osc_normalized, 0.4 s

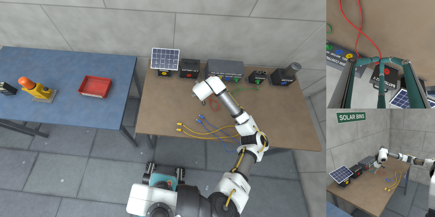R 720 -133 85, 58 -6 -81, 10 99 0, 3, tips 0 -10 198, 3 4 197, -4 7 198. Base. Camera 136 4 947, 41 8 -91, 18 -98 0

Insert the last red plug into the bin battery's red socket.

[0.103, 0.274, -0.178, -0.006, 0.002, 0.190, 0.75, 0.000, 0.000, 0.000, 0.000, 0.000, 0.000, 0.000, 0.000, 0.000, 0.000, 0.000, 0.000]
